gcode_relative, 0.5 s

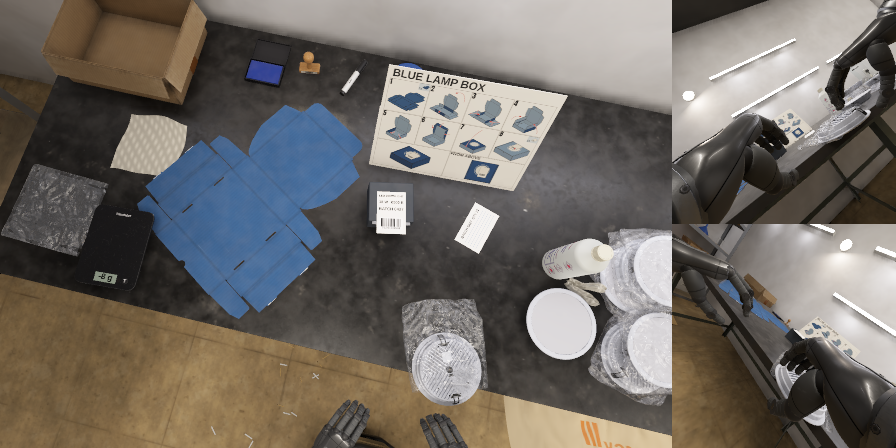R 475 -37 54, 44 30 -85, 66 53 53, 53, tips 15 13 124, 21 81 125, 4 80 125, -12 81 122, -27 83 109. L 473 138 54, 73 -37 -57, -52 25 -82, 40, tips 15 -19 124, 21 -75 125, 4 -75 125, -12 -75 122, -27 -77 109. Base. Camera 680 246 1113, 22 5 -97, 23 -97 0

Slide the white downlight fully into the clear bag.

T1 G91 G1 X32.4 Y-37.0 Z22.6 A5.0 B-5.1 C-16.5 S52.4
T2 G91 G1 X0.0 Y0.0 Z0.0 A0.0 B0.0 C0.0 S40.6
